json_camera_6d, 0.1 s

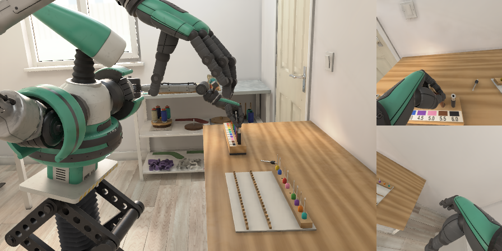R 3 -57 511, 5 96 28, 97 1 -24, 96, tips 15 -12 123, 21 106 124, 4 106 125, -13 107 122, -28 104 102. L 212 -2 1424, 25 95 -19, -94 19 -27, 0, tips 20 -43 124, 17 -53 125, 7 -44 74, -10 -40 66, -21 -39 59. Base. Camera 522, -5 -96 -28
{"right": {"position": [0.003, -0.057, 0.511], "rotation": [0.234, -0.283, 0.930, 0.971, 0.014, -0.240], "gripper": 0.096, "thumb": [0.015, -0.012, 0.123], "index": [0.021, 0.106, 0.124], "middle": [0.004, 0.106, 0.125], "ring": [-0.013, 0.107, 0.122], "little": [-0.028, 0.104, 0.102]}, "left": {"position": [0.212, -0.002, 1.424], "rotation": [0.220, -0.248, -0.943, -0.944, 0.189, -0.270], "gripper": 0.000, "thumb": [0.020, -0.043, 0.124], "index": [0.017, -0.053, 0.125], "middle": [0.007, -0.044, 0.074], "ring": [-0.010, -0.040, 0.066], "little": [-0.021, -0.039, 0.059]}, "base": [0.000, 0.000, 0.000]}

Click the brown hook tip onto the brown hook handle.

{"right": {"position": [0.003, -0.057, 0.511], "rotation": [0.234, -0.283, 0.930, 0.971, 0.015, -0.240], "gripper": 0.096, "thumb": [0.015, -0.012, 0.123], "index": [0.021, 0.106, 0.124], "middle": [0.004, 0.106, 0.125], "ring": [-0.013, 0.107, 0.122], "little": [-0.028, 0.104, 0.102]}, "left": {"position": [0.212, -0.001, 1.425], "rotation": [0.222, -0.248, -0.943, -0.944, 0.189, -0.271], "gripper": 0.000, "thumb": [0.016, -0.042, 0.122], "index": [0.017, -0.052, 0.123], "middle": [0.007, -0.044, 0.072], "ring": [-0.010, -0.040, 0.065], "little": [-0.021, -0.039, 0.059]}, "base": [0.000, 0.000, 0.000]}
